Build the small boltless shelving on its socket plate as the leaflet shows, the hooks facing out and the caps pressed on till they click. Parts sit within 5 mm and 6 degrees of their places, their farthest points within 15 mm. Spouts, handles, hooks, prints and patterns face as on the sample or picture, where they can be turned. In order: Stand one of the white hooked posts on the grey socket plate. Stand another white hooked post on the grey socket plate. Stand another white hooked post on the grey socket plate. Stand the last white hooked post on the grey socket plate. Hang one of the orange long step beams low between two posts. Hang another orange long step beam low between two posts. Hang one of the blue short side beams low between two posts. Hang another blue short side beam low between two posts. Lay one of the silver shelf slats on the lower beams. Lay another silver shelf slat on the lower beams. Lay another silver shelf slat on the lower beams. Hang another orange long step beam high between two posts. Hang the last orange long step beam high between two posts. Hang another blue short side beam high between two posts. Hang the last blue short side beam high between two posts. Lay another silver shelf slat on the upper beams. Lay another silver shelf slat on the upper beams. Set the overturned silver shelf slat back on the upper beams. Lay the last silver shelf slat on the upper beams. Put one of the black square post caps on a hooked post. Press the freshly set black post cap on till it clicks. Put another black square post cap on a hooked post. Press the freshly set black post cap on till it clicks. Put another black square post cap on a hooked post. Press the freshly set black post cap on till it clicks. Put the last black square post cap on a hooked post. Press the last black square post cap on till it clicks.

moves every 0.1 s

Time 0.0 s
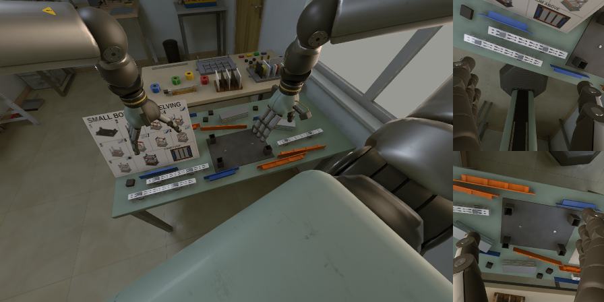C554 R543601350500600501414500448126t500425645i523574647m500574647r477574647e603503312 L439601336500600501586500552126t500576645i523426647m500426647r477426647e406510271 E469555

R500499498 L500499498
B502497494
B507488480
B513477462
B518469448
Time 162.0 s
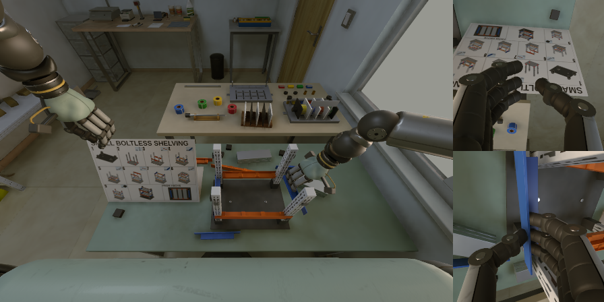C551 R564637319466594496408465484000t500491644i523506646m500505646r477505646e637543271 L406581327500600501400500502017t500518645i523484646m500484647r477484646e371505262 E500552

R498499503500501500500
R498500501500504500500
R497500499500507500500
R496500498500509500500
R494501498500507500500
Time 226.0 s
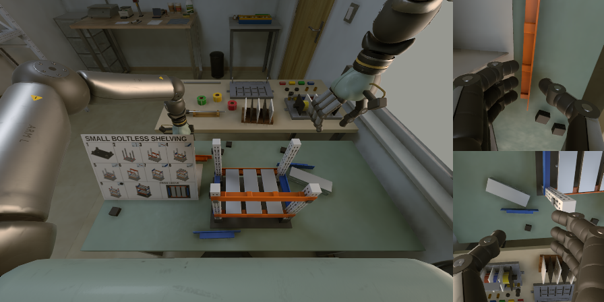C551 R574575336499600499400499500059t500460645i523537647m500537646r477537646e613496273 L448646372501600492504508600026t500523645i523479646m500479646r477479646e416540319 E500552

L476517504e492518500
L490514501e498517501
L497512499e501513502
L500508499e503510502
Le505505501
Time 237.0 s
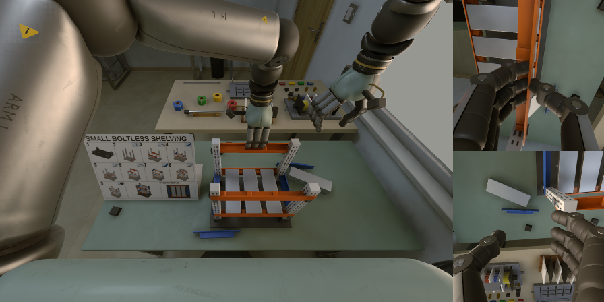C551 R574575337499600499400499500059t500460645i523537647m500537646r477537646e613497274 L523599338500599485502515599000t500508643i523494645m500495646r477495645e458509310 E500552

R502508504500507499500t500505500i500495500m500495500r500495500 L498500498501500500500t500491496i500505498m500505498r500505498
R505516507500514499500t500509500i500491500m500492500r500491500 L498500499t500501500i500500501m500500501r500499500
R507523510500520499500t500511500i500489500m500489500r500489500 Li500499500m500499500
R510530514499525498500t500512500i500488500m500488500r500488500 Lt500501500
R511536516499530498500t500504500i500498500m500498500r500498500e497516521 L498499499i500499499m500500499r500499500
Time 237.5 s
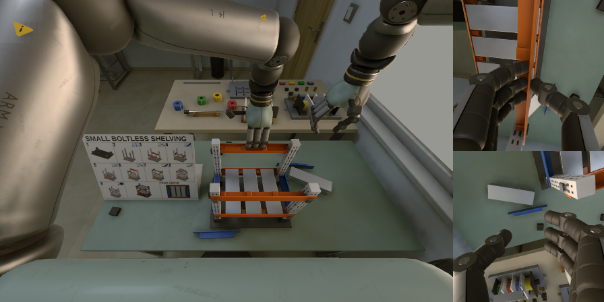C551 R577586342501600498405502530038t500470645i523527647m500527646r477527647e613502279 L522599337500599486502514599000t500511644i523492646m500493647r477493646e458509309 E500552

R511537517500531497500t500516495i500492498m500492498r500492498 L498493499t500502499i500498499m500498499r500497499
R512538517500531497500t500502500i500498500m500498500r500498500 L498486499t500507500i500493500m500492499r500492500
R510541515499531498500t500502500i500499500m500499500r500499500 L498479498t500509500i500492500m500490499r500492500
R509545513499531498500t500511497i500494499m500494499r500494499 L496477498t500506501i500494501m500492500r500494501
R507549511499531498500t500499501i500499500m500500501r500500501e497527522 L487482498m500497501
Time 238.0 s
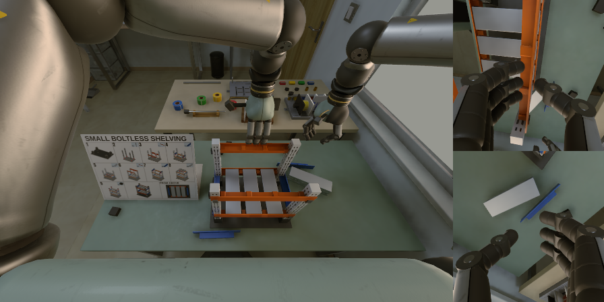C551 R584608351503600494438507578026t500478644i523522646m500522646r477522646e612513291 L522591337500599486502514599016t500518644i523485646m500484646r477485646e457504306 E500552

R505553510499531499500t500505499i500497500m500497500r500497500 L477486498501500500500t500500501
R504556509499531499500t500495502i500501501m500501501r500501501e500542521 L463486498502500500500
R504555508499531499500 L453484498503500500500
R504551507499529499500 L448485498503500500500e455485491
R503543507499524499500e496538513 L447488497502501500500e456488489
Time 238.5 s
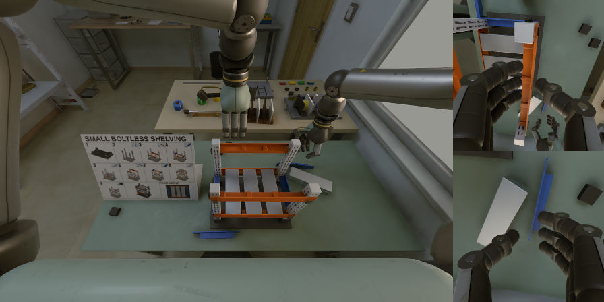C551 R587638356500599489491511599025t500478645i523521647m500521647r477521647e611533301 L502583337500600491502509600016t500518645i523484646m500484647r477484646e437497303 E500552

R503536504499518499500e497534510 L441490497502500500500e452492487
R502527502500511500500 L438493498502500500500e451495485
R499518501501505500500 L437493498502500500500e456490477
R499514499 L436493497502500501500e459489472
R499507498 L436493497503500501500e459495473
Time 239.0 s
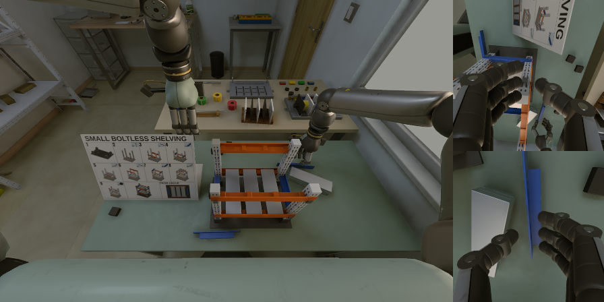C551 R588653357498599488511512599025t500477645i523521647m500521647r477521647e610545304 L469579336501600495502505600016t500518645i523484646m500484647r477484646e410492291 E500552

L436493498503500500500e459500474
L435493498502500500500
L436494498502500501500
L442494498503500501500
R500499499 L452494498e478505480
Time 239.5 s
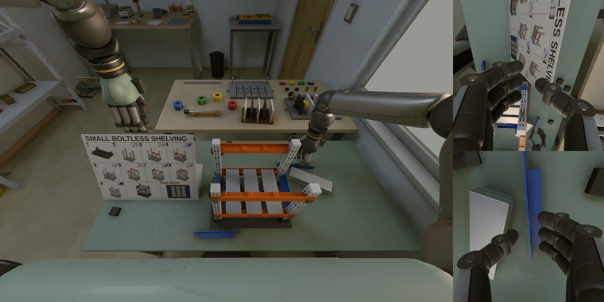C551 R588654358498599488511512599025t500477645i523521647m500521647r477521647e610545304 L435576336501600500502500600016t500518645i523484646m500484647r477484646e388494276 E500552

L466496499501500501500e488502487
L481497499501500501500
L491498499
hold
hold
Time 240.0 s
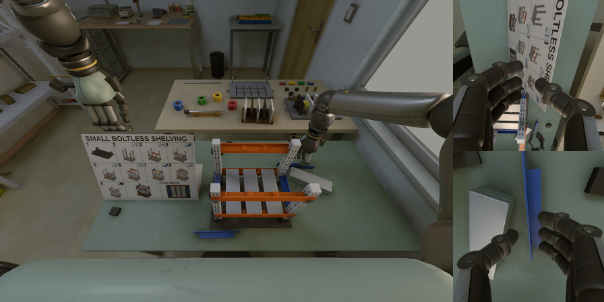C551 R588654358498599488510512599025t500477645i523521647m500521647r477521647e610545304 L424574336501600501502499600016t500518645i523484646m500484647r477484646e384496272 E500552

L500499499
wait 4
L501500499
hold
L501499499
hold
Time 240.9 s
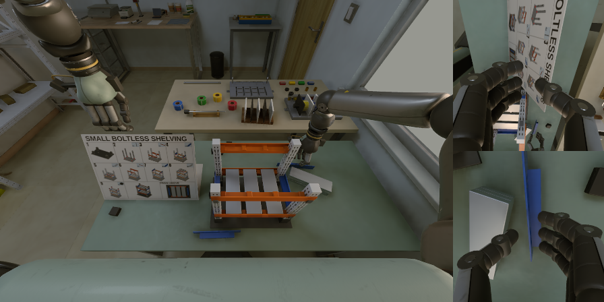C551 R588654358498599488510512599025t500477645i523521647m500521647r477521647e610545304 L424574336500600502502498600016t500518645i523484646m500484647r477484646e384495272 E500552

hold
R499503499501500500500t500501500i500498500m500498500r500498500
R499507498t500505500i500495500m500495500r500495500e502509500
R499510497501501500500r500495500e502516499
R500512497i500495500m500495500r500495500e501512501
R500511498t500505500i500495500m500495500r500495500e497509502
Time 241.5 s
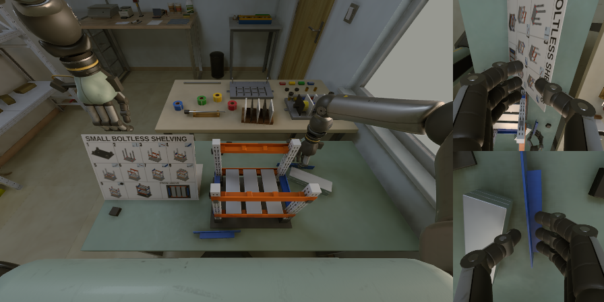C551 R588658357498599490511511599017t500481645i523516647m500516647r477516647e611549304 L424574336500600502502498600016t500518645i523484646m500484647r477484646e384495272 E500552

R500509498t500504500i500495500m500495500r500495500e497506503
R500505498t500504500i500495500m500495500r500495500e498505502
Rt500505500i500495500m500495500r500495500
R500500499i500495500m500495500r500495500
Rt500504500i500495500m500495500r500495500
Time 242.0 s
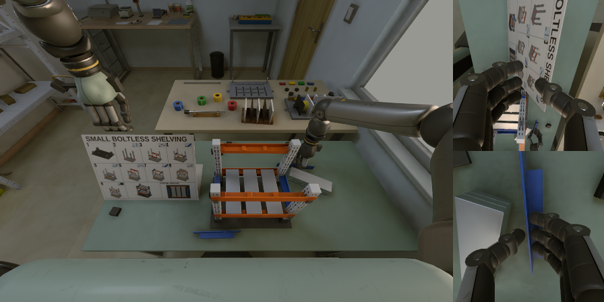C551 R588661357498599490511511599004t500487645i523509647m500509647r477510647e611552304 L424575336500600502502498600016t500518645i523484646m500484647r477484646e384495272 E500552

Rt500505500i500495500m500495500r500494500
Rm500496500
Rt500512494i500494497m500494497r500494497
Rt500525485i500487493m500487493r500488493
Rt500534476i500481489m500482489r500482489
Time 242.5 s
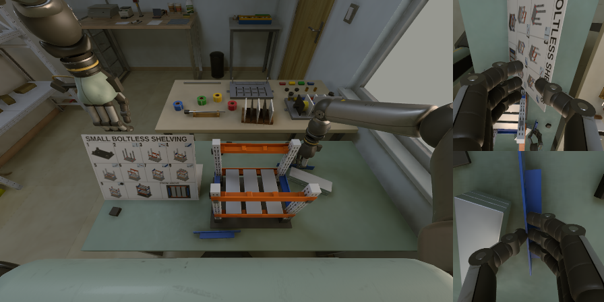C551 R588661357498599490511510599000t500490645i523506646m500506646r477506647e611552304 L424575336500600502502498600016t500518645i523484646m500484647r477484646e384495272 E500552

R500499499t500532477i500482490
R500496499t500532478i500481490m500482490r500482490
R500491498m500482491
R499482498t500531479r500481490
R499475499
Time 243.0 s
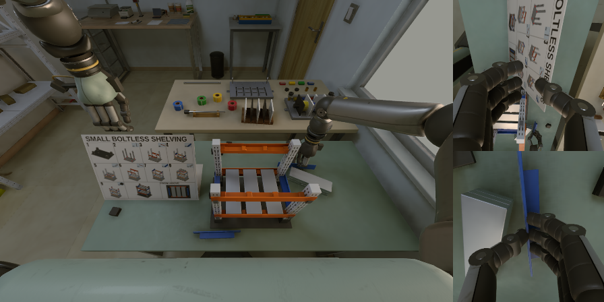C551 R588658356498599490511511599000t500492643i523506646m500506646r477506646e612550303 L424575336500600501502499600016t500518645i523484646m500484647r477484646e384495272 E500552

R499476500
R500483499
R500490499
hold
hold
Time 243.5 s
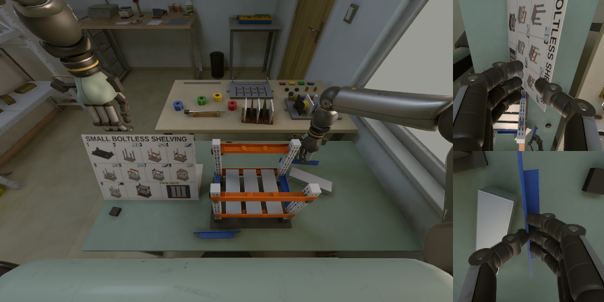C551 R588650357498599490511510599000t500492643i523506646m500506646r477506646e614546302 L424575336500600502502498600016t500518645i523484646m500484647r477484646e384495272 E500552

hold
R501493496500496500500
R502485491501492500500
R503473484502485500500e513483486
R505463478503478500500e518475478
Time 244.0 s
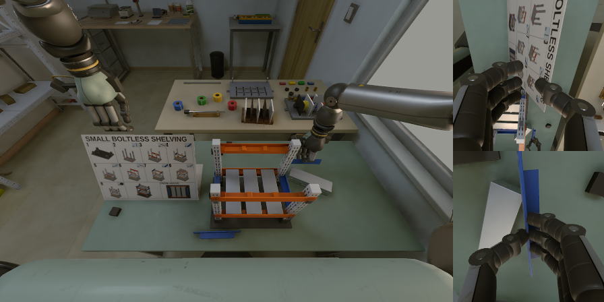C551 R589644353499600491498509600000t500492643i523506646m500506646r477506646e617542298 L424575336500600501502499600016t500518645i523484646m500484647r477484646e384495272 E500552

R504455473504473501500
R502449470503469501500
R496448471503468501500e515476472
R489448472502467502500e509471475
R482450472501467502500e503467478
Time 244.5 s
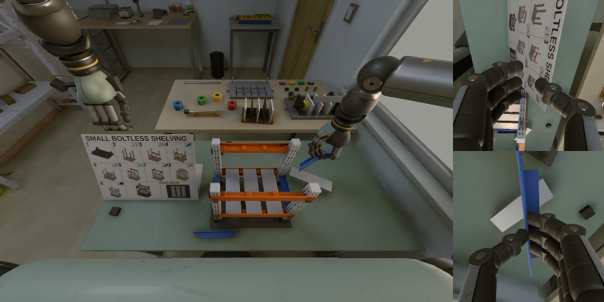C551 R588617339500600499444501583000t500492643i523506646m500506646r477506646e627528281 L424574336500600501502498600016t500518645i523484646m500484647r477484646e384495272 E500552

R476451473501467502500e499469482
R474451474501468502500e495468483 L499500499
R474451475500468503500e494469484
R476456477500471503500t500530480m500481490e492470485
R477462479501474502500e491473486
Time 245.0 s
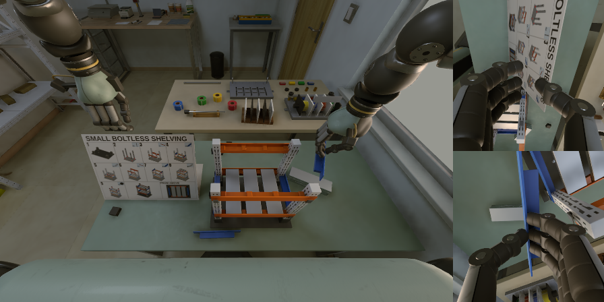C551 R575592325497600501407496537000t500492643i523506646m500506646r477506646e626511270 L424575336500600502502498600016t500518645i523484646m500484647r477484646e384495272 E500552

R475468481500476503500e492480490
R472474483500478504500e493486495
R475481486500482504500e494490498
R480488489500486503500e495493500
R489499493499493502500
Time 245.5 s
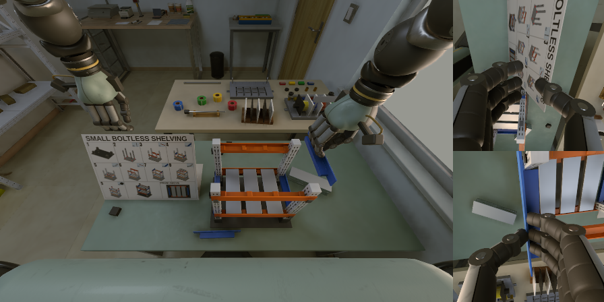C551 R562580317491600500400491500000t500492643i523506646m500506646r477506646e623504266 L424575337500600502502498600016t500518645i523484646m500484647r477484646e384495273 E500552

R495506497
R499507499500500501500
hold
hold
hold
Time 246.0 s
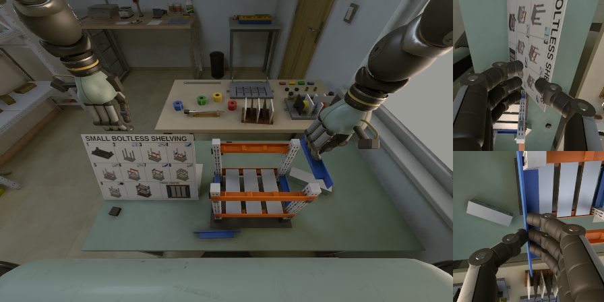C551 R561582317490600500401490498000t500492643i523506646m500506646r477506646e624505267 L424574336500600502502498600016t500518645i523484646m500484647r477484646e384495272 E500552

R500501497500500503500
R500504496501500505500
R500507497
R500507498
R500508499
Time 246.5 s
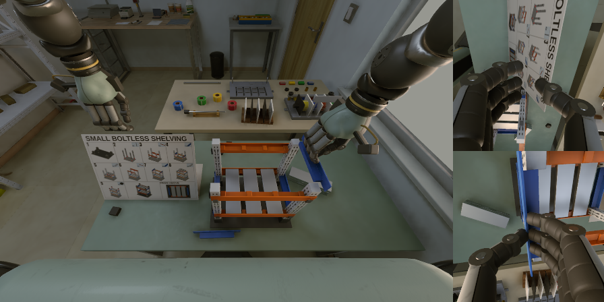C551 R560585316486599500401486498000t500492643i523506646m500506646r477506646e627509266 L424574336500600502502498600016t500518645i523484646m500484647r477484646e384495272 E500552

R499508499
R497508498
R496509498
R496510499
R496510499
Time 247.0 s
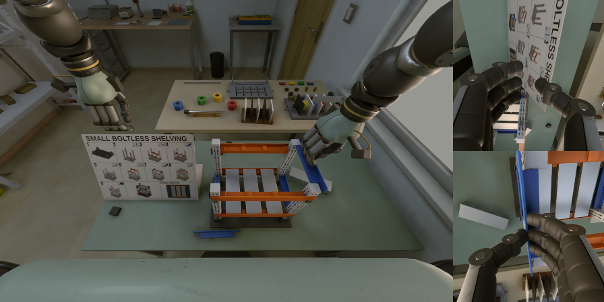C551 R560588316486599501401486498000t500492643i523505646m500506646r477506646e627510268 L424574337500600502502498600016t500518645i523484646m500484647r477484646e384495273 E500552

R496508499
R497506499
hold
hold
hold
R496506499500499500500
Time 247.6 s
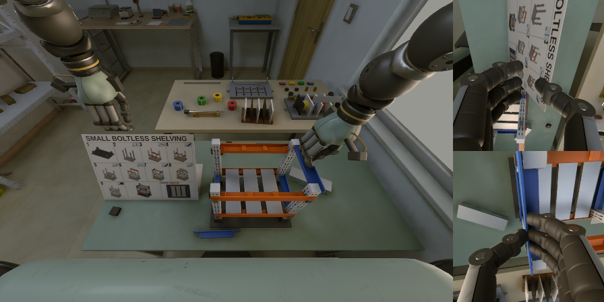C551 R559590316486599500401486498000t500492643i523505646m500506646r477506646e627510268 L424574337500600502502498600016t500518645i523484646m500484647r477484646e384495273 E500552

R494509498
R495511498
R496512498e499501504
R497514499
R497515499
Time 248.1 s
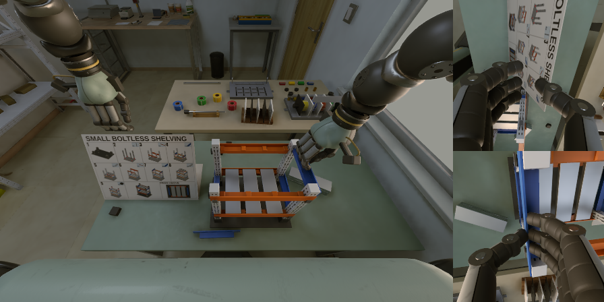C551 R558593316486599500401486498000t500491643i523505646m500505646r477505646e626511270 L424575337500600502502498600016t500518645i523484646m500484647r477484646e384496273 E500552

R498515498
R499514498
R500514499
R501513499
R501510499
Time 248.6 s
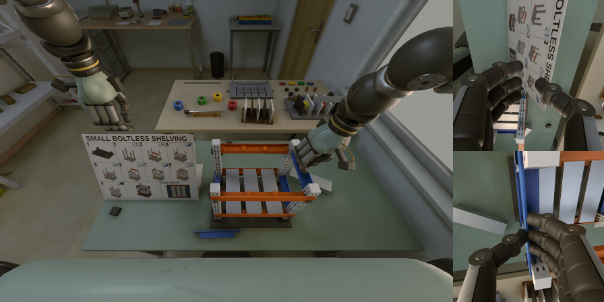C551 R559599316486599500401486497000t500492643i523506646m500505646r477505646e627513271 L424575337500600502502498600016t500518645i523484646m500484647r477484646e384496273 E500552

R501508499
hold
R500507499
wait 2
R500503499t500517491i500490496m500490496r500490496 Lt500504500i500496500m500496499r500496500
R500500498500500500500t500499500i500499500m500499500r500499500 Lt500505500i500494500m500495499r500494500
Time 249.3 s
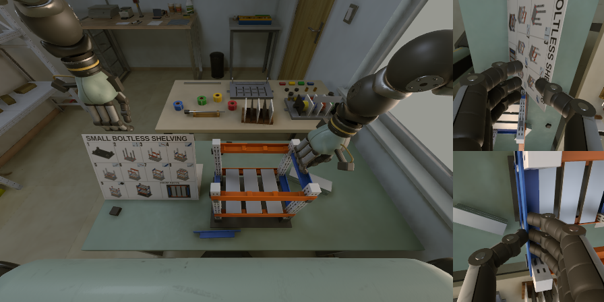C551 R559599316486599500401486497000t500491643i523506646m500506646r477506646e627514271 L424575337500600502502498600019t500519645i523483646m500483646r477483646e384495273 E500552

R500500498i500501500m500501500r500501500 Li500495500m500495500
hold
Rt500500499i500501499m500501499r500501499
R500499498
R499493499t500496500i500505500m500505500r500505500
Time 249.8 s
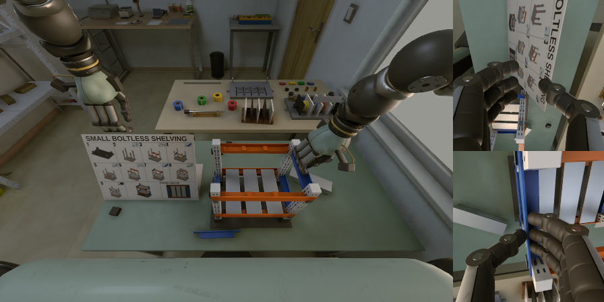C551 R559599316486599500401486497001t500489643i523508646m500508646r477508646e628514270 L424574336500600502502498600026t500522645i523479647m500479647r477479646e384495272 E500552

R499485499t500492501i500509500m500509500r500510500
R500479500t500490501r500508500e496489495
R502477502t500494501i500505500m500505500
R507478509500500498500t500498501m500502501
R512480516500500496500t500501501
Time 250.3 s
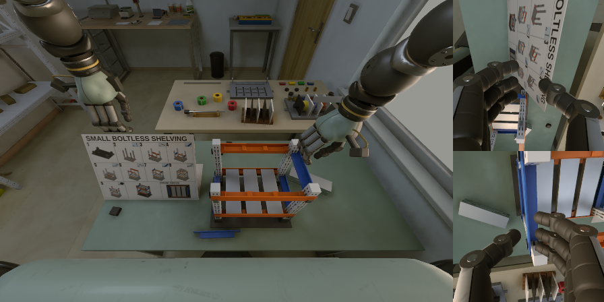C551 R561588319487599501401487497018t500481645i523516646m500516646r477516646e626509268 L424574337500600502502498600026t500523645i523479647m500479647r477478646e384495273 E500552

R517478525500500494500r500500501
R520476529500500494500
R519476528500500494500e480480509
R517480523500500494500e480482508
R513486517501500495500e484487507
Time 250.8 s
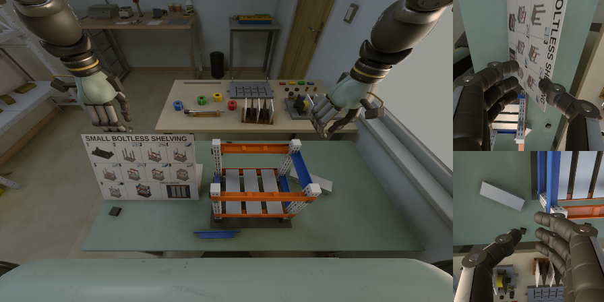C551 R571576333498600500400498497016t500482645i523516646m500516647r477516647e617500272 L424574336500600502502498600026t500523645i523479647m500479647r477478646e384495272 E500552

R509491511e487489504
R505495506500500499500e490490501
R502498502500500499500e492492500
hold
hold
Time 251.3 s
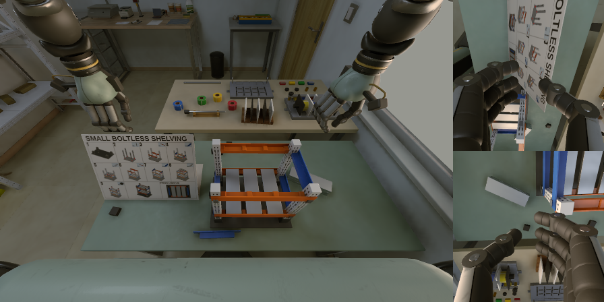C551 R573575336500600500400500497016t500482645i523516646m500516647r477516647e613495272 L424574336500600502502498600026t500523645i523479647m500479647r477478646e384495272 E500552

B499499500
B493495500
B482488500
B470480500
B461474500
